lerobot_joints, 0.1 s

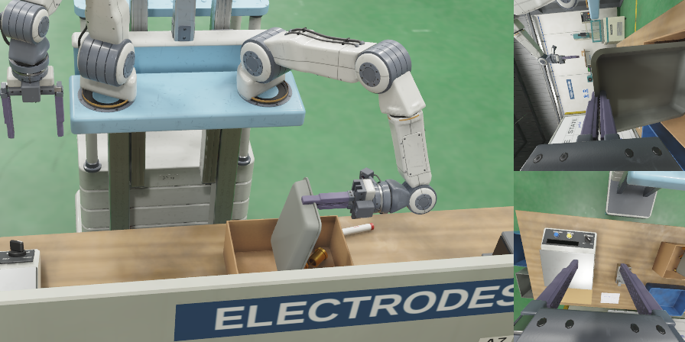R joints 27 -1 107 0 73 -27, 565 -332 408, 0 0 -100, 0 100 0, 80. L joints 36 59 95 56 104 -69, 649 208 255, -2 -100 -2, 0 2 -100, 2. Torso joints 792. Camera 1873 -247 1485, -72 20 -67, 18 98 10
{"right_j1.pos": 27.4, "right_j2.pos": -0.8, "right_j3.pos": 107.5, "right_j4.pos": 0.0, "right_j5.pos": 73.3, "right_j6.pos": -27.5, "right_grip.pos": 100, "left_j1.pos": 35.5, "left_j2.pos": 59.3, "left_j3.pos": 95.3, "left_j4.pos": 55.8, "left_j5.pos": 103.5, "left_j6.pos": -68.9, "left_grip.pos": 3, "t1.pos": 791.5}

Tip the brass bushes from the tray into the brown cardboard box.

{"right_j1.pos": 27.4, "right_j2.pos": -0.8, "right_j3.pos": 107.5, "right_j4.pos": 0.0, "right_j5.pos": 73.3, "right_j6.pos": -27.4, "right_grip.pos": 100, "left_j1.pos": 36.4, "left_j2.pos": 61.5, "left_j3.pos": 93.1, "left_j4.pos": 56.0, "left_j5.pos": 106.1, "left_j6.pos": -69.0, "left_grip.pos": 0, "t1.pos": 791.6}
